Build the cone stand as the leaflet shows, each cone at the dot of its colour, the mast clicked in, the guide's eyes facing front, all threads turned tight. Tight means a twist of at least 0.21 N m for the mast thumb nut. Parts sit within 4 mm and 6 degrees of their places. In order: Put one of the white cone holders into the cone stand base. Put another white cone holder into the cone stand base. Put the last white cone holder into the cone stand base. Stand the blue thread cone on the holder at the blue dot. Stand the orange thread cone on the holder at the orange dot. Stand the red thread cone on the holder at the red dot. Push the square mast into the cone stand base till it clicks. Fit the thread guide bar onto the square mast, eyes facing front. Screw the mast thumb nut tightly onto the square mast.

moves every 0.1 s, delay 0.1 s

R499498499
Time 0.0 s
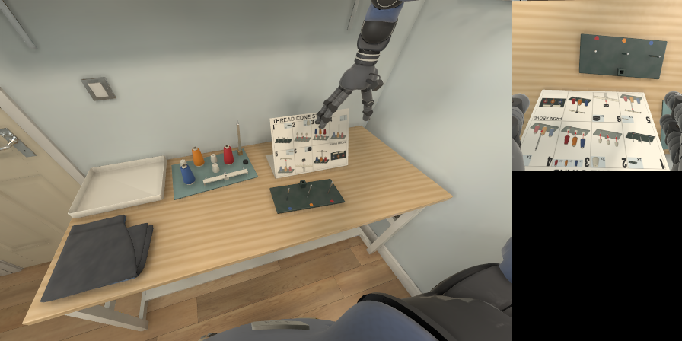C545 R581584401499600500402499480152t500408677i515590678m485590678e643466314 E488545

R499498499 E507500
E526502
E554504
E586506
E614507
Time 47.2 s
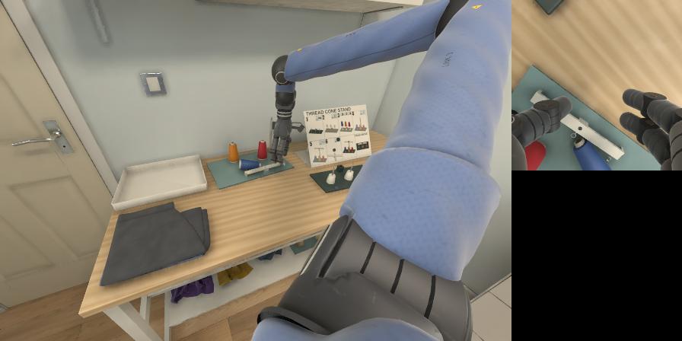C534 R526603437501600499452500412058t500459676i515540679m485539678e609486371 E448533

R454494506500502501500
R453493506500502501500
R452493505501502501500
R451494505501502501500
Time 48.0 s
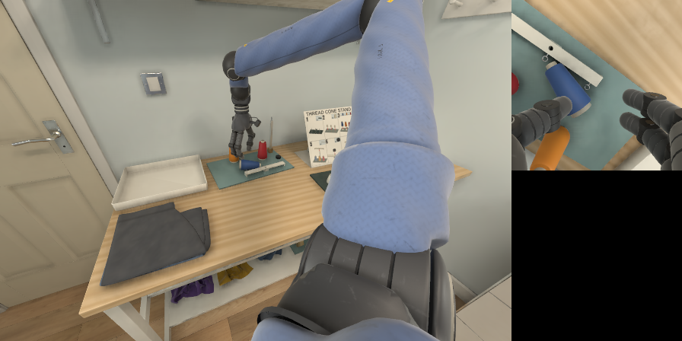C534 R483599443502600500447501415058t500459676i515540679m485539678e571479386 E448533

R459495504e467503511
R473496502e481507509
R488497501
hold
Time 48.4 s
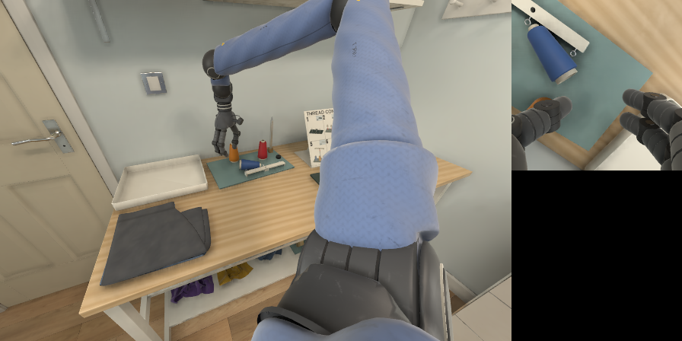C534 R470598444501600500447500415058t500459676i515540679m485539678e560478388 E448533

hold
R500498498
hold
hold
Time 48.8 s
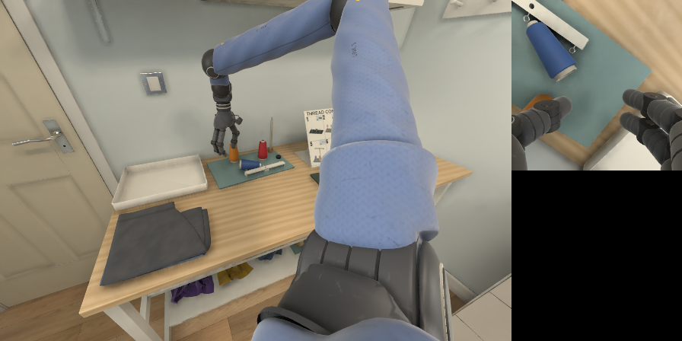C534 R469598444500600500447500415058t500459676i515540679m485539678e560479388 E448533

R501498499
R502497498
hold
hold
hold
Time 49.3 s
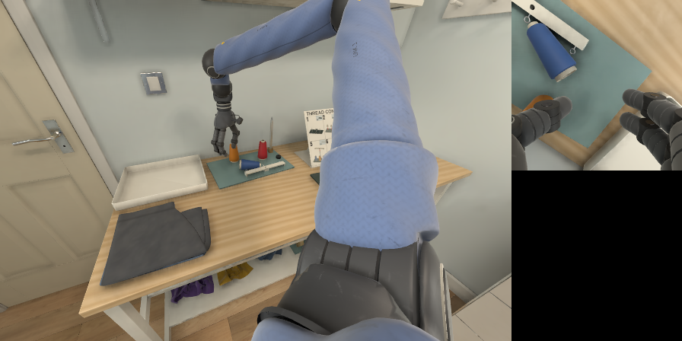C534 R470597444500600500447500415058t500459676i515540679m485539678e561478388 E448533

R506503503499499502500t500496500i500504499m500504500
R514508508498497504500
R519511511497492508500i500503500
R520511511495488513500
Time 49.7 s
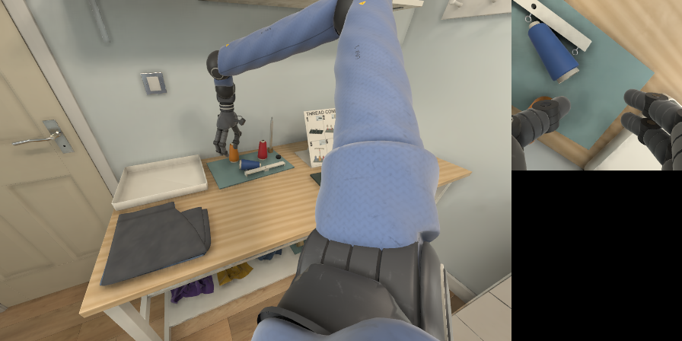C534 R474600447496600498450496414064t500456676i515543678m485542678e569483390 E448533

R519510509495487515500
R518510509495487516500
R515509508496487516500
R514509508497487516500
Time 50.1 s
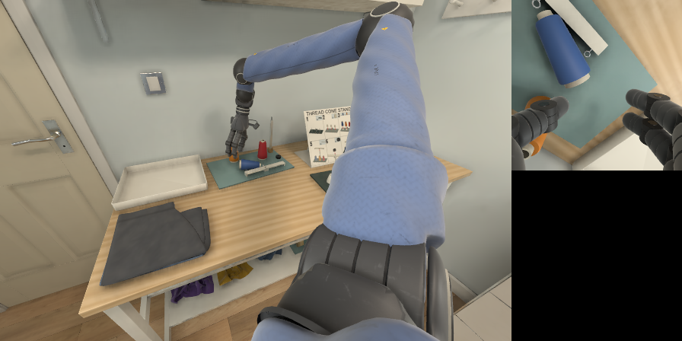C534 R481605451476596487471480407065t500456676i515543678m485543678e588498391 E448533

R516510508498487517500
R516511507498487518500
R517512507499488517500
R517513508499489517500
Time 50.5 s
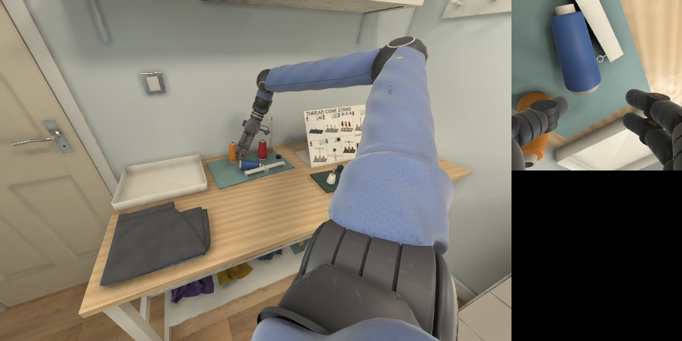C534 R487610455456587477496473404065t500456676i515543678m485543678e602515391 E448533

R516513506499492513500
R514512505500496508500
R508506502501498504500
hold
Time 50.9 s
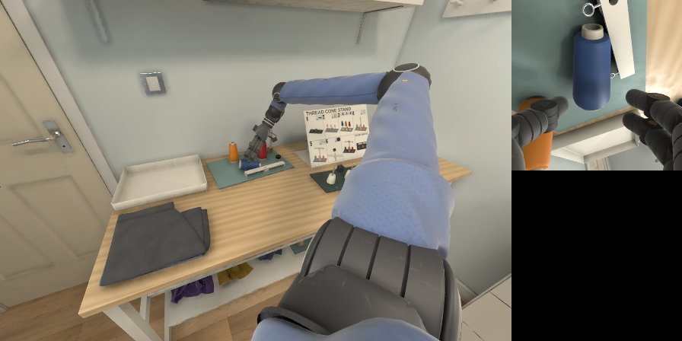C534 R493616458444578472510473404065t500456676i515543678m485543678e608525390 E448533

hold
hold
R499507497
R496516496
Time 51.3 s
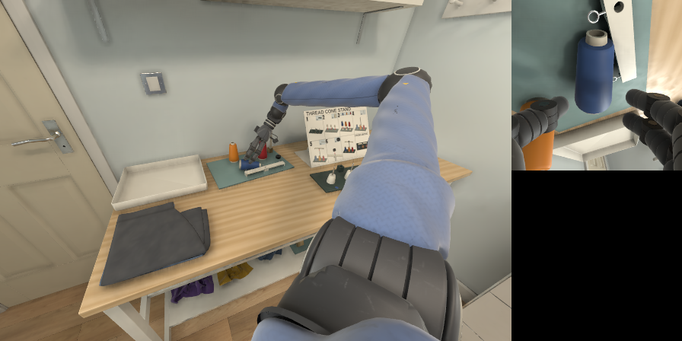C534 R493616458444578472511473404065t500456676i515543678m485543678e608526391 E448533

R495520495
R495517495
R497509496
hold
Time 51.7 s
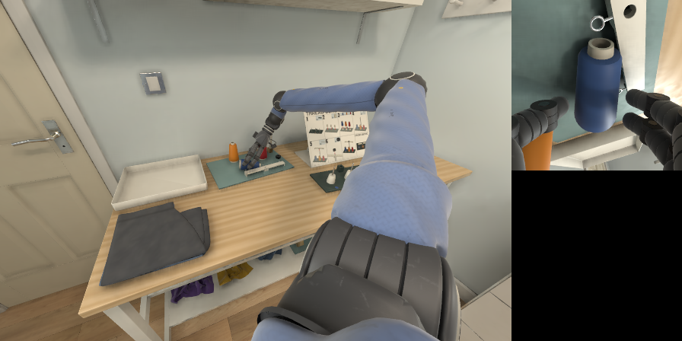C534 R491624457444578472510473404065t500456676i515543678m485543678e607529392 E448533

hold
hold
Rt500504500i500496500m500496500
Rt500505500i500495500m500495500
Rt500505500i500495500m500495500
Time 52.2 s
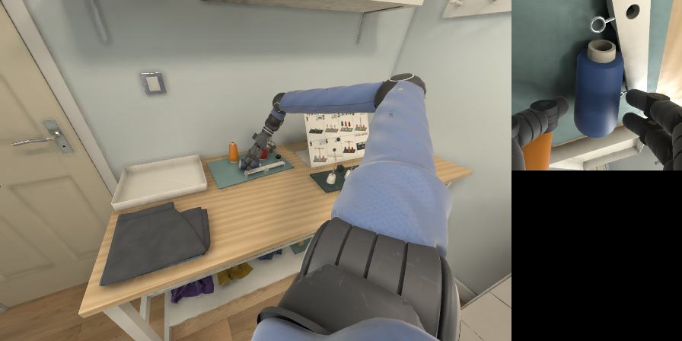C534 R491624457444578472510473404062t500457677i515542678m485542678e607529392 E448533

Rt500505500i500495500m500495500
R500499499t500505500i500494500m500495500
Rt500505500m500495500
Rt500505500i500494500m500495500
